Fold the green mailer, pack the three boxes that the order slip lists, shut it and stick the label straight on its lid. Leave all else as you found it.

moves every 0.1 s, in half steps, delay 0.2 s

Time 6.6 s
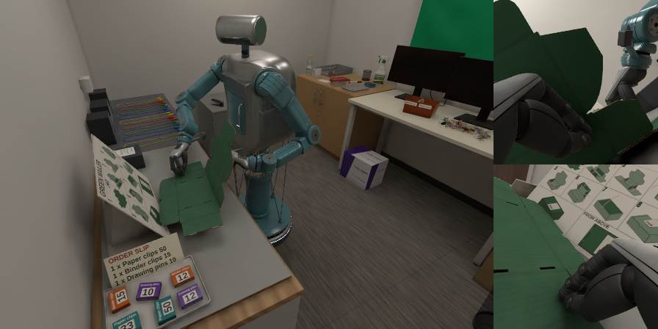C532 R424666493515590460442475422000t514550619i523544623m503549623e413621602 L462652484416554498554584502000t514462624i521452625m505453624e570641526

Rt505518490i498486492 L447504479500500475500e509460346
Rt506519491i499485492m503491497 L459508484501500481500e491464381
Rt505518490i499486493 L463510487500500484500e473498444
Rt504511494i500490496m502494498 L473508488502498487500e468522493
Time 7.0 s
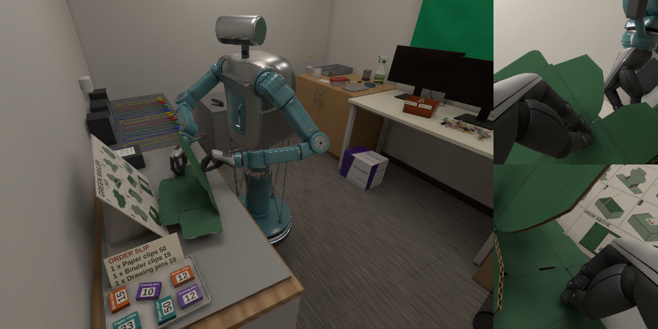C532 R424667493515590460442475422000t513552619i520545623m502549623e413621602 L451653480427568498568573501000t514462624i521452625m505454623e571634496

Rt502503497i501495499m500496500 L486508492e482518508
Rt501497500i504500501m500498501 L504500500499500503500e509486488
Rt501491502i505505502m501500502 L520498503499500510500e534442446
Ri502505502 L529496507501498513500e536396397
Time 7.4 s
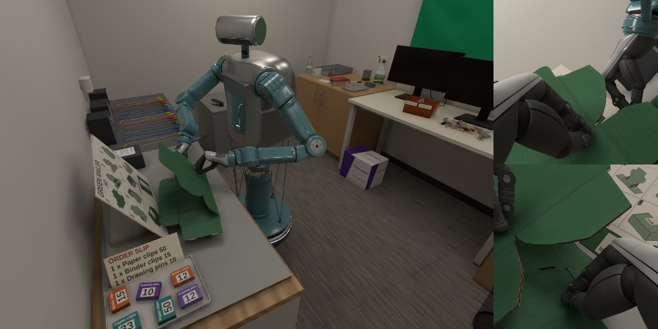C532 R424667494515590460442475422000t513550619i522545624m503549623e413621602 L448653479429571498571571502000t514462624i521452625m505453624e568636494

Rt498493501 L531494510499498514500t500496499
Rt498493501i502504501 L539492520500502521500
Ri502505502m499502503 L554502522500502525500
Rt497493502 L565512525500502525500t500497498
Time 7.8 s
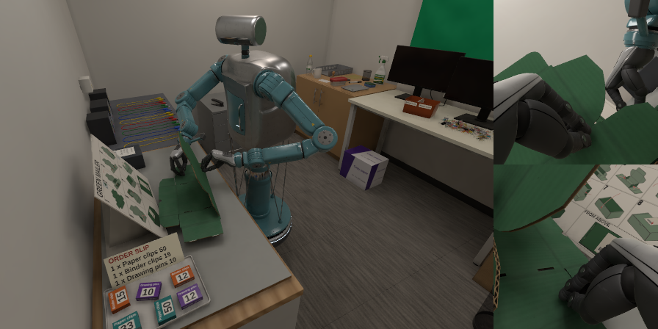C532 R424667494515590460442475422000t514548618i523546624m503549623e413621602 L455652481422562497562578502000t514462624i521452625m505452624e574616476

Rt497493502i503506502 L565522525499500519500
Rt496493501m499503503 L559532524500500512500
L556542521499500507500
R502502503i499500500 L558538522500500504500e505496504
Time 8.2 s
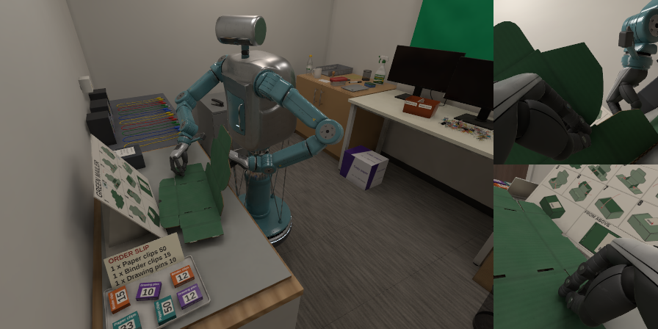C532 R424667493515590460442475422000t514546618i526551626m503548623e413621602 L468655487414550497550586501000t514462623i521452625m505451625e577609475

R502474503i498499499 L568520526e510476497
R500462500i498498500 L556506521500500500500e512472498
R500472500t501510497i497491497m501496498 L527500512
Rt504522492i496484493m501492495 L506500503
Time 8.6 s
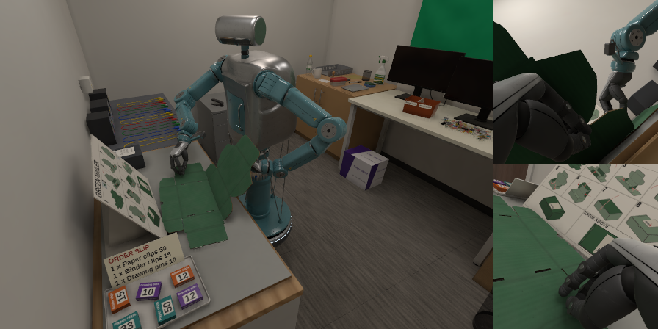C532 R424663494515591461442476422000t510541619i524551625m502551626e411619602 L481660492413548497548587502000t514462623i521452625m505451625e579606475

Rt501491503i499503501m501501500
Rt501491503
hold
R499502498497500499500t502495502 L497500499
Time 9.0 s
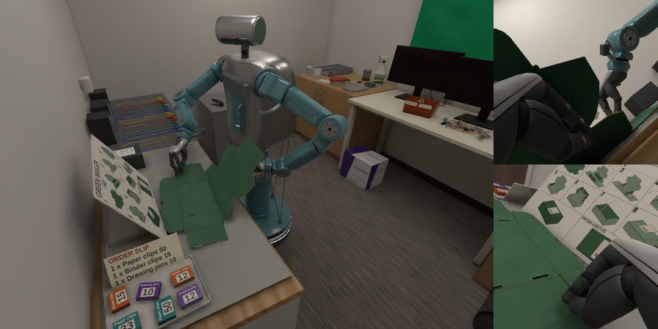C532 R424662494516591461442476422000t510540620i521549625m503551626e411618603 L482660492413548497548587501000t514462623i521452625m505451625e579605475

R494514497486500496500t501497502 L490504490500502500500
R489526497474502494500t502498502i499500500 L483508482501504502500
R491532500476502495500m500499500 L478510478
R496530500485500497500t502501501i499499500 L478508478500504500500
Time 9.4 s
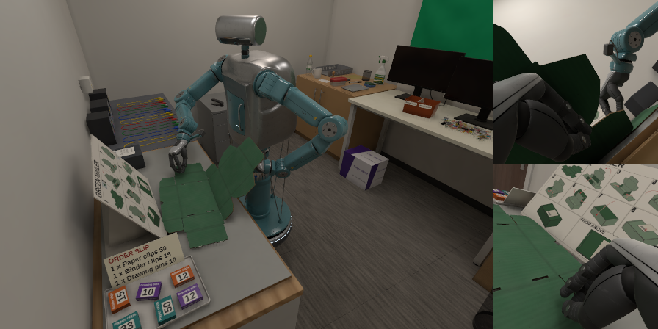C532 R423664493517586452441470425001t512535623i523552626m503551626e413623606 L480660490412548499548588501000t514462623i521452625m505451625e578606474

R497526499t501502501 L480508477500504500500
R501526502497500499500t501503501 L477504479500504500500
R501526502t500503500 L470486480499502498500
R501526502t500504500m500501501 L463466484500502496500
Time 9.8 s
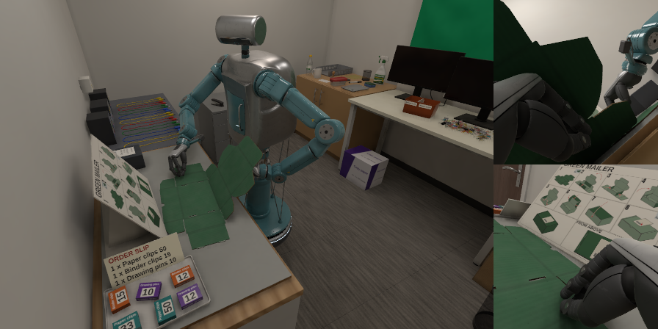C532 R422667493518581445441464428000t514537624i521550625m504550625e417628608 L475662486412548501548588500000t514462623i521452625m505451625e575609472

Rt501504501 L457458485501500493500
L452462484501500493500
Rt501506498i499496498m500499500 L448470481499500494500
Rt502514494i498490496m501496499 L442478478500500491500
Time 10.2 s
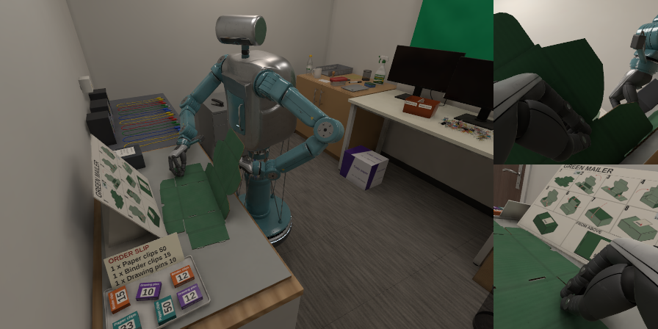C532 R422667493518581445441464428000t515541625i522551626m504550624e417629608 L467654483414551502551586499000t514462623i521452625m505452625e573605468

Rt503524488i498484492m501492497 L439486477499500482500t501496499e480510488
Rt505532483i498479489m501490496 L439496477500500475500e483518494
L440504479500498472500e485542511
Ri498479489 L443514480500498472500e486582540
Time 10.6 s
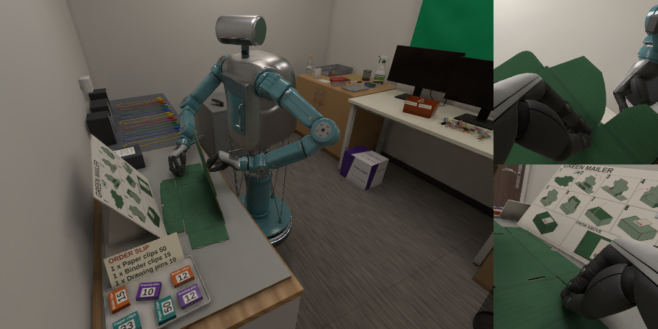C532 R422667492518581445441464428000t514544623i521549625m505549623e417629608 L454652478421561502561579498000t514462623i521452625m505452624e569608466

Rt505528485e501500497 L446524482500500479500e478600554
L454532484499502487500
L472524491
L490516499t501491498i500502499m500499501
